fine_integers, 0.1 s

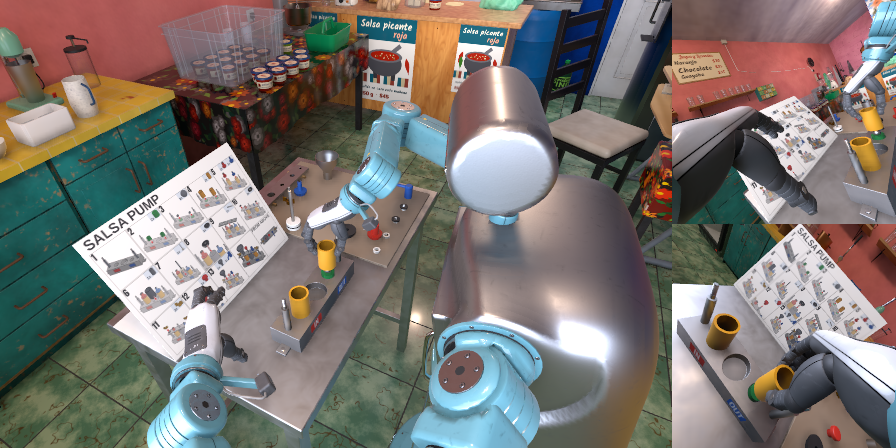R 426 -84 122, 0 1 -100, 99 15 0, 33, tips 15 23 124, 21 71 125, 4 72 125. L 488 193 176, 15 -62 -77, -64 53 -56, 96, tips 15 12 123, 21 -106 124, 4 -106 125. Base. Camera 153 509 730, 30 -71 -63, -93 -36 -3
42617,-8369,12248,-20449,-23778,-60,3303,1501,2340,12423,2133,7124,12529,363,7162,12468,48759,19338,17569,10602,-26616,10314,9600,1518,1199,12310,2118,-10566,12424,410,-10620,12530,0,0,0

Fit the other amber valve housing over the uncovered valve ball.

42563,-8272,12098,-20447,-23781,-60,1804,1636,4211,11979,2103,5918,12231,417,6646,12332,48758,19343,17569,10603,-26613,10314,9600,1518,1199,12310,2118,-10565,12424,410,-10619,12530,0,-10,0
